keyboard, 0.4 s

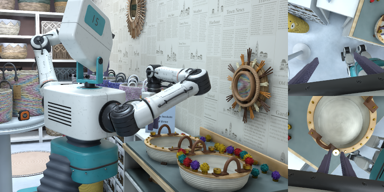R 49 348 1424, 0 100 0, -62 0 -78, 31. L -238 118 1625, 0 100 0, 70 0 -71, 128. Base. Camera 1274, 0 14 99, 100 -2 0

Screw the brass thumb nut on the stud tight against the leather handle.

R> f16 q48
